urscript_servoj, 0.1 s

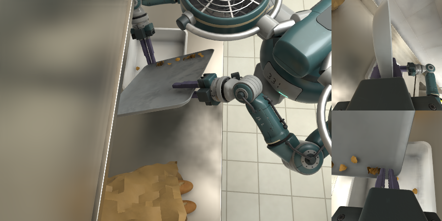R joints 14 71 -4 51 109 -96 -75, 284 -433 1015, 24 60 -76, 69 -65 -30, 7. L joints 80 1 -66 100 55 -68 96, 351 -188 1213, 38 -73 -57, -15 -66 74, 18. Torso joints 664. Camera 620 149 2055, -21 -34 -92, -76 64 -6
servoj([0.2364, 1.2376, -0.0675, 0.8953, 1.8953, -1.6709, -1.3125]) # right
rq_move(233) # right
servoj([1.3964, 0.0223, -1.1489, 1.7469, 0.9568, -1.1788, 1.6750]) # left
rq_move(198) # left
set_torso([0.664])

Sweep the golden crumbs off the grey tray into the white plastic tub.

servoj([0.6270, 1.1517, -0.2783, 0.8419, 1.6957, -1.8079, -1.1845]) # right
rq_move(228) # right
servoj([1.2884, 0.1133, -1.1386, 1.7759, 0.9075, -1.0874, 1.6832]) # left
rq_move(213) # left
